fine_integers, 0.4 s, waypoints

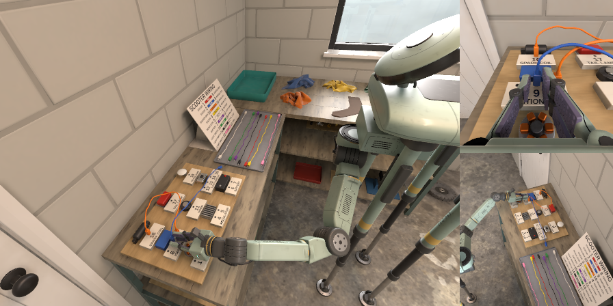R 793 503 61, 94 -1 -33, -2 -100 0, 19. Base. Camera 439 808 812, 28 -71 -64, -94 -33 -5
79291,50263,6073,25563,-197,18105,1932,0,0,0

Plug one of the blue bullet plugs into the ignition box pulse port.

79386,50270,6270,25584,-201,18073,2034,-2,10,3
